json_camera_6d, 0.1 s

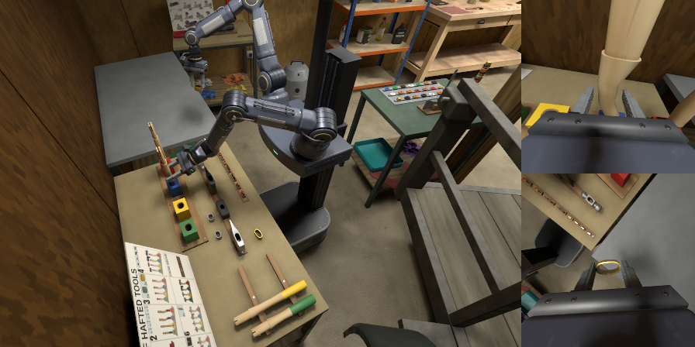R -324 -457 1304, -5 78 63, -95 -23 22, 46. L -421 2 1150, -85 53 0, -45 -72 53, 53. Base. Camera 1746, -1 -67 -74
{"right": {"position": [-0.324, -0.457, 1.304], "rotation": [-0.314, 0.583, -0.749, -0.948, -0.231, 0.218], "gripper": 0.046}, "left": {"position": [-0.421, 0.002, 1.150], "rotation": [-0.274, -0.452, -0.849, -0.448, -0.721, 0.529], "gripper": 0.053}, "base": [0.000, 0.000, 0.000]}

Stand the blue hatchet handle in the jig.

{"right": {"position": [-0.324, -0.457, 1.304], "rotation": [-0.314, 0.584, -0.749, -0.948, -0.232, 0.217], "gripper": 0.036}, "left": {"position": [-0.409, -0.006, 1.150], "rotation": [-0.274, -0.452, -0.849, -0.448, -0.721, 0.529], "gripper": 0.053}, "base": [0.000, 0.000, 0.000]}
